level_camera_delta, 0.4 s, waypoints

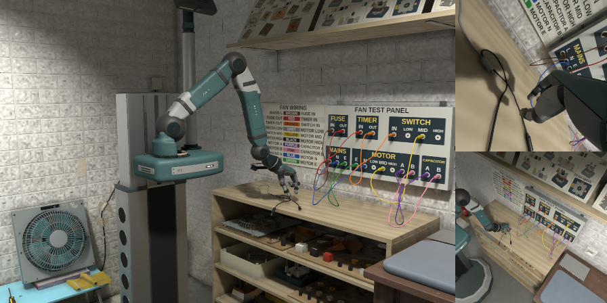R 268 406 1680, 27 96 -12, 81 -16 57, 13, tips 15 27 124, 15 66 125, 6 44 74. Base. Camera 457, 0 14 99, 100 1 0

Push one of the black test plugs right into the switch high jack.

R519505457519534515501t500500500i500501501m500500500 B500500500
